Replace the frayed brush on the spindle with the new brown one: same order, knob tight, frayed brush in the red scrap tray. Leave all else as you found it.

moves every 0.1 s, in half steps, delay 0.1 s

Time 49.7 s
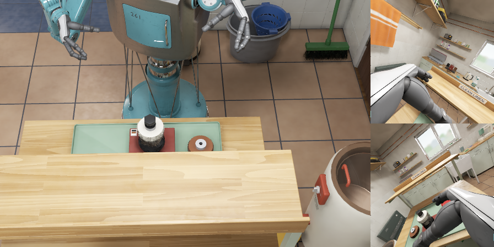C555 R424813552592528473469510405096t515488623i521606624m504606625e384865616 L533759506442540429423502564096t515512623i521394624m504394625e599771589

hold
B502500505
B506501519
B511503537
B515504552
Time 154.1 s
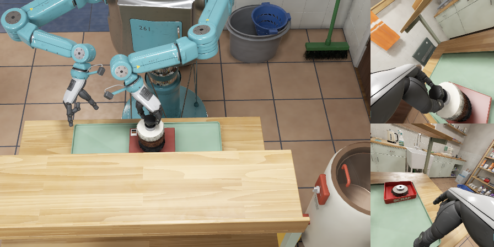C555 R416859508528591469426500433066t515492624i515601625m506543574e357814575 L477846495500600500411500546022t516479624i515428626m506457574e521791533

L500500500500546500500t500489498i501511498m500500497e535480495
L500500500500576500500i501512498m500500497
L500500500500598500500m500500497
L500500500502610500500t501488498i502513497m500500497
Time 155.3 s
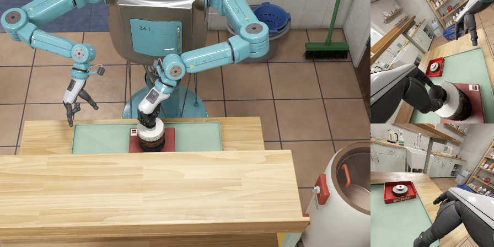C555 R416859508528591469426500433066t515492624i515601625m506543574e357814575 L477846495501600500571499570020t515477624i515429626m506456563e563790534

L500500500500588500500
L500500502500590500500t502481495i503522494e471572486
L500500502500594498500t501488498i502514497e443576481
L502500500502604498500t500498500i500502500
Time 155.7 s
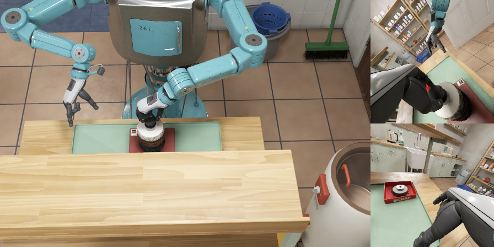C555 R416859508528591469426500433066t515492624i515601625m506543574e357814575 L477846494500600499600500507021t515477624i515429625m506455563e562801533

L502500502500600500500t500501500i500499500
L500500502500568502500t500501500i500499500
L500502502500536500500t500502500i501498500
L502500500498522498500i500498500
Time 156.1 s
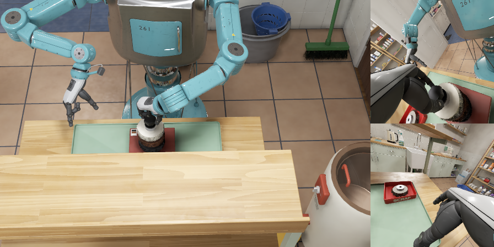C555 R416859508528591469426500433066t515492624i515601625m506543574e357814575 L477846495499600500587501451024t516480624i515427626m506455563e545807530

L500500500498520498500t499506500i500494500m500501503
L500500500498520498500m500501507
L500500500500512500500t499504500m500502507
L500500498500498500500t500501500i500499500m500500506
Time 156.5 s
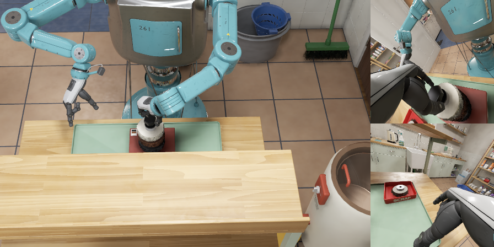C555 R416859508528591469426500433066t515492624i515601625m506543574e357814575 L477846495500600500579500439031t515485624i515421626m506456568e540806530

L500502498500486500500m500500505
L502502500500480500500i500501500
L500500500500480500500
L500500500500480500500
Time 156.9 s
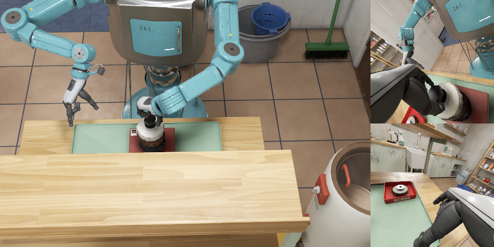C555 R416859508528591469426500433066t515492624i515601625m506543574e357814575 L477846495500600500585500447032t515485624i515421626m506457573e542807530

L500500500500466500500m500500501e542496503
L502500498500430500500
L502498500500402500500
L500500502500398502500
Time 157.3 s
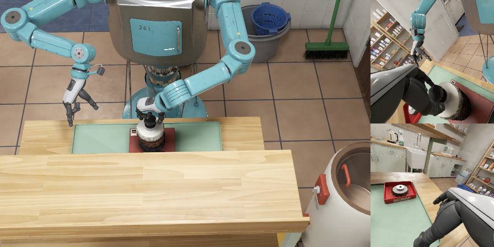C555 R416859508528591469426500433066t515492624i515601625m506543574e357814575 L477846494501600500596499472032t515485624i515421626m506457574e552807531

L498498502500402502500e557468515
L498498500500406502500
L500500500502406502500
L500500502502404502500e490482497
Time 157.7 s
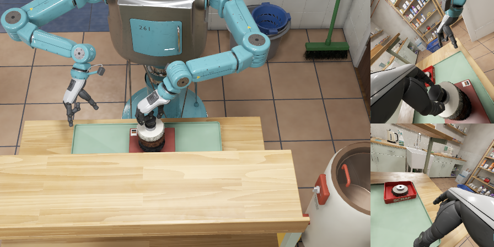C555 R416859508528591469426500433066t515492624i515601625m506543574e357814575 L477846495501600499587500549032t515485624i515421626m506457574e564801533

L500500500500400500500
L498500498500396500500
L498498498500390500500e429478486
L498498500500386500500
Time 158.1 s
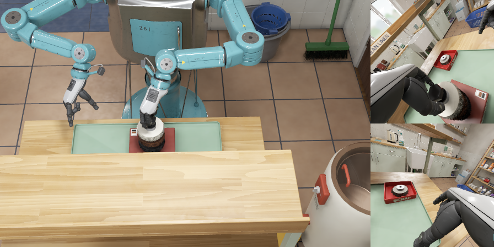C555 R416859508528591469426500433066t515492624i515601625m506543574e357814575 L477846495500600501532499595032t515485624i515421626m506457574e559798532

L500498500498384500500
L500502500500384500500e392490495
L500502500502384498500e387466507
L500500500500390498500t500496500i500505500e392456517
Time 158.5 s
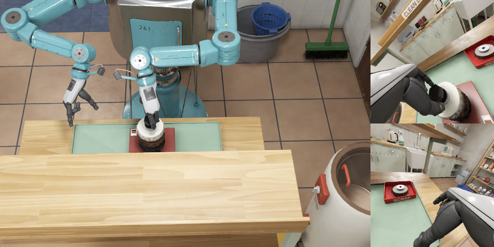C555 R416859508528591469426500433066t515492624i515601625m506543574e357814575 L477846495499600500462499592032t515485624i515421626m506457574e540795530

L498496502498410498500t500490500i500506500
L500498502498444500500t500495500i500506500
L500502500500496500500t500496500i500506500
L502502498500546500500t501496499i501508498m500500499e541482495
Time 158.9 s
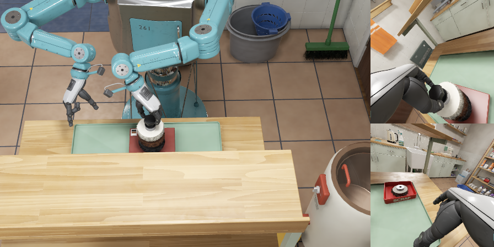C555 R416859508528591469426500433066t515492624i515601625m506543574e357814575 L477846495500600500414500551024t515480625i515426626m506457574e523791533

L500500500500584500500t501487497i502515496m500500497
L500500500502606500500t501482496i502518495
L500500500502614500500t500488498i501511498m500500497e601488496
L500500500500614502500t501487497i502513497m500500497
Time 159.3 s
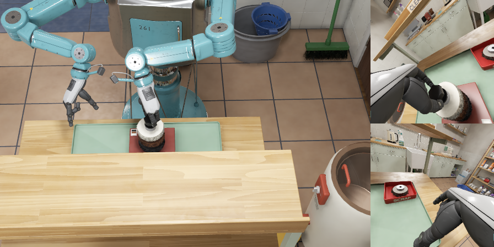C555 R416859508528591469426500433066t515492624i515601625m506543574e357814575 L477846494501600501460500592022t515479624i515429625m507457572e535788532

L500500502500614502500t501484497i503516497m500500497e604504508
L500500502500614500500t501482496i503518496m500500497
L500500502500608500500t501485497i502516496m500500497
L500500500502602500500t501483496i502520495m500500497e557514513
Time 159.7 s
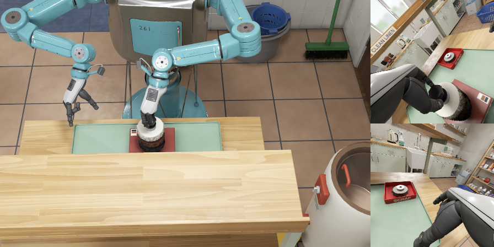C555 R416859508528591469426500433066t515492624i515601625m506543574e357814575 L477846495501600500540500592021t515478624i515428625m507457568e556788533

L500500500502594500500t502481495i503522494m500500497
L500500502500588500500t501481495m500500497
L500500500502586500500m500499498
L498500500502588500500m500499498e483562489
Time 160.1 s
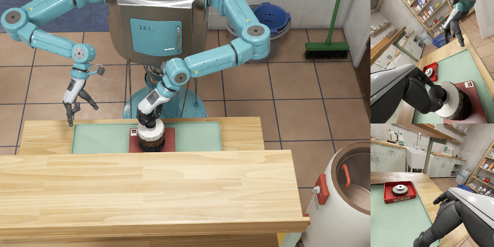C555 R416859508528591469426500433066t515492624i515601625m506543574e357814575 L477846494501600499584500554021t515478624i515428625m507457565e564793534

L498500502500592500500t501483496i502520495e463578485
L500500502500600500500t501492498i501509498
L500500502500608500500t501500500i500499500m500501501
L500500502500588500500t500501500i500499500
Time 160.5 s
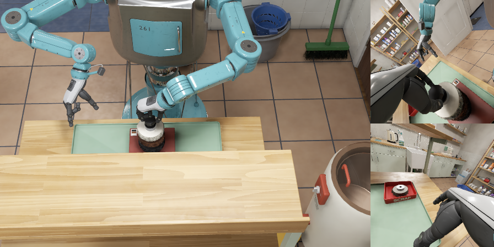C555 R416859508528591469426500433066t515492624i515601625m506543574e357814575 L477846494500600500598500481022t514478624i515427625m507456563e557806531

L500500502500552500500t500501500i500498500
L502500502500528498500t500501500i500498500
L500500500498522498500t500502500i501496500
L500500498498520498500t500505500i500496500m500500505
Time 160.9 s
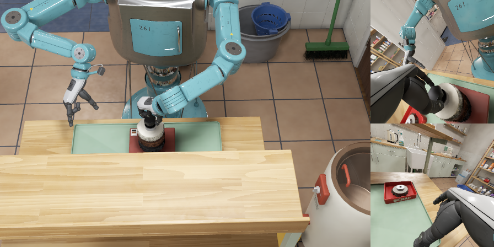C555 R416859508528591469426500433066t515492624i515601625m506543574e357814575 L477846495499600500584501446026t515481624i515424625m507457564e544807530

L500500498498518500500t500505500i500497500m500500506
L500500500500508500500m500500506
L500500500500492500500t500501500m500500506
L500500500500482498500
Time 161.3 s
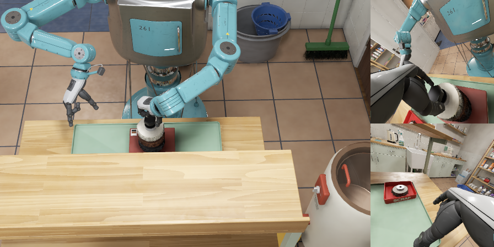C555 R416859508528591469426500433066t515492624i515601625m506543574e357814575 L477846495500600500579500439032t515486624i515421625m507457570e539806530

L502502500500480500500t500499500
L500502500500480500500
L500500500500478500500
L500500498500452500500
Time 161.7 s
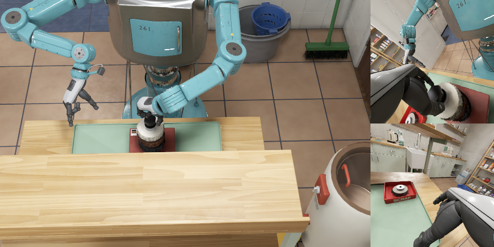C555 R416859508528591469426500433066t515492624i515601625m506543574e357814575 L477846495500600500587500451031t515485624i515421625m507457574e544807530

L500500498500416500500e585496511
L502500500500400500500
L500498502500400502500
L498498502500404502500
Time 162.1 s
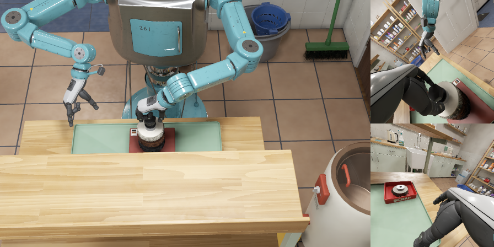C555 R416859508528591469426500433066t515492624i515601625m506543574e357814575 L477846494501600500600499507031t515485624i515421625m507457574e558806532

L500500502500406502500
L500500502500406502500e504492502
L500500500500400500500e480514494
L498500498500392500500
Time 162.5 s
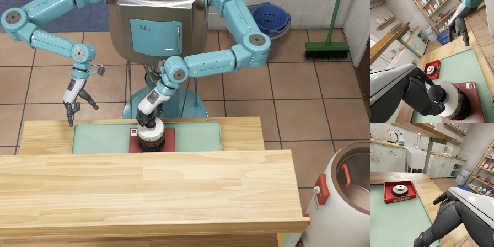C555 R416859508528591469426500433066t515492624i515601625m506543574e357814575 L477846495501600500573499568031t515485624i515421625m507457574e564801533

L498500498500386502500
L498498498500384502500t500498500i500502500e419480483
L500498498500400500500t500493500i500507500
L500498498498424498500t500488500i500512500e430486492
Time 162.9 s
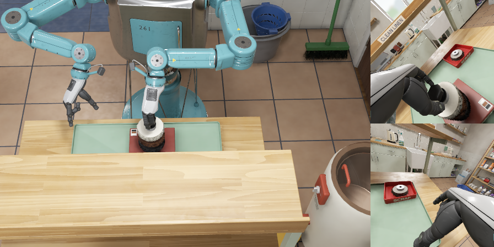C555 R416859508528591469426500433066t515492624i515601625m506543574e357814575 L477846495499600501502499600030t515484624i515422625m507457574e553801531

L502500500500456498500t500495500i500505500
L502500500500482498500t501489498i501510498m500500498
L500500500t502482495i502518495m500500497
Lt502480494i502520494m500500497
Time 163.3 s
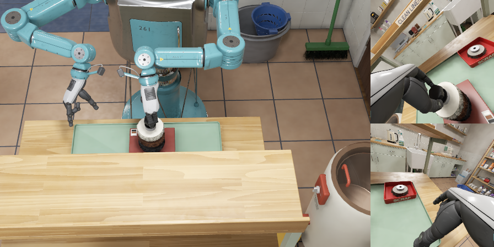C555 R416859508528591469426500433066t515492624i515601625m506543574e357815575 L477846495500600500475500597021t515478624i515428626m507457573e543800530

Lt502478494i502522494m500500497
L500500500500506500500t503470490i504529490m500500497
L500500500500520500500t505459484i507539483m500500497
L500500500500544500500t505459483i507539482m500500497
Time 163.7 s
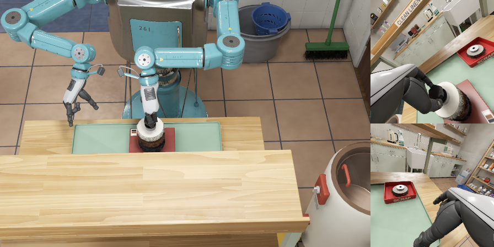C555 R416859508528591469426500433066t515492624i515601625m506543574e357815575 L477846495500600500478500597019t515477624i514430625m507457569e543800530

L500500500500578500500t505458482i508540481m500500497e571500510
L500500500500596500500m500500497
L500500500500586500500m500500497
L500500500500570500500t505460483i507539483m500499498
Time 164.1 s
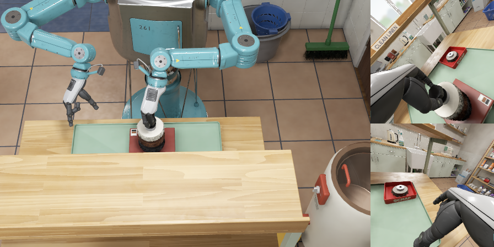C555 R416859508528591468426500433066t515492624i515601625m506543574e357814575 L477846495501600500524500597018t515476624i515430625m507457566e555800531

L500500500502564502500t504461484i507538484m500499498
L500500500500562502500t504463485i507536485m500499499
L500500500500562500500t504464486i506535486m500499499
L500500500500562500500t503465487
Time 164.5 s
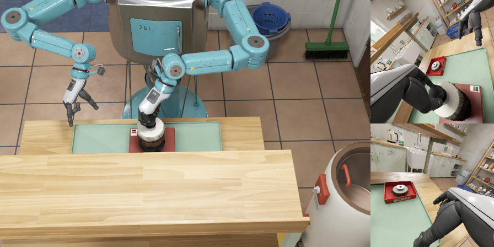C555 R416859508528591469426500433066t515492624i515601625m506543574e357814575 L477846494500600500571500571019t515476624i514429625m507456563e563803533

L500500502500564500500t503466487i506534487
L500500502500564500500i506533487
L500500502500564500500t502467488
L498500502500558500500
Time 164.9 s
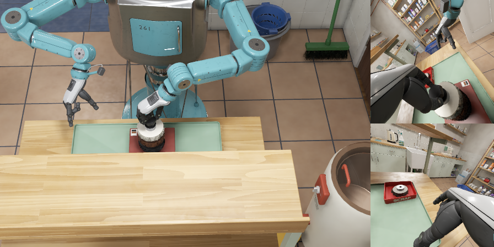C555 R416859508528591469426500433066t515492624i515601625m506543574e357814575 L477846494500600500594500533019t517476624i514429625m507455563e564806533

L498500504498544500500t500466487i507535486e482504495
L500500504498530500500
L500500504500524498500t498465487
L500500504500522498500t497464486i506536485
